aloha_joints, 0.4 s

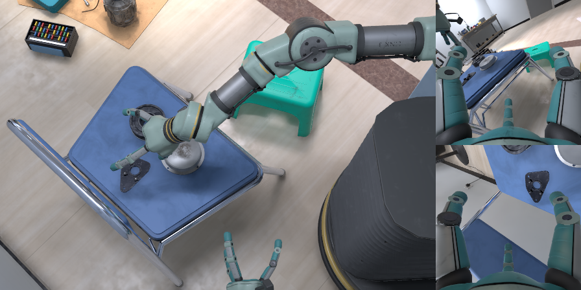R joints 96 4 -138 48 95 -43 -36, 795 -137 632, 66 -12 -74, -21 92 -33, 142, tips 0 -82 147, 71 41 147, -71 41 147. L joints 43 23 -47 37 -74 101 127, 542 99 529, -2 -100 -7, -100 1 1, 142, tips 0 82 147, 71 -41 147, -71 -41 147. Torso joints 86. Camera 622 384 1878, -2 -38 -92, -100 4 0
[0.759, 0.396, -0.829, 0.641, -1.291, 1.759, 2.213, 1.00, 0.000, 0.082, 0.147, 0.071, -0.041, 0.147, -0.071, -0.041, 0.147, 1.676, 0.063, -2.412, 0.833, 1.655, -0.748, -0.623, 1.00, 0.000, -0.082, 0.147, 0.071, 0.041, 0.147, -0.071, 0.041, 0.147, 0.086]

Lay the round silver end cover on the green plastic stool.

[0.759, 0.400, -0.830, 0.648, -1.287, 1.754, 2.219, 1.00, 0.000, 0.082, 0.147, 0.071, -0.041, 0.147, -0.071, -0.041, 0.147, 1.679, 0.063, -2.417, 0.835, 1.658, -0.746, -0.623, 1.00, 0.000, -0.082, 0.147, 0.071, 0.041, 0.147, -0.071, 0.041, 0.147, 0.043]
